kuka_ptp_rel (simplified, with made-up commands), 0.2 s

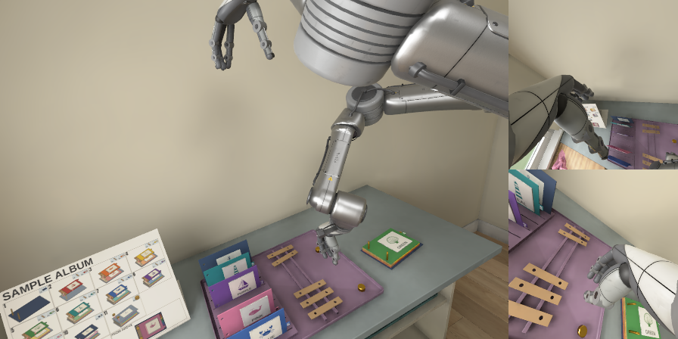R joints 93 19 -108 86 -108 75 -43, 558 6 96, -10 10 -99, 71 -69 -14, 25, tips 15 30 134, 25 71 136, 6 71 135, -11 72 132. L joints 113 43 -58 79 80 -101 59, 691 76 706, 0 0 -100, -100 0 0, 104, tips 9 10 133, 25 -112 135, 6 -113 135, -11 -113 131. Torso joints 811. Base. Camera 379 609 690, 51 -77 -38, -86 -48 -18

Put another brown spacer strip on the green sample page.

R: PTP_REL {A1 -0.13, A2 -6.44, A3 -1.07, A4 -7.31, A5 -2.07, A6 1.46, A7 -2.38}
R: GRIP(24.8)
L: PTP_REL {A1 0.03, A2 -0.08, A3 -0.03, A4 -0.08, A5 -0.02, A6 0.00, A7 -0.01}
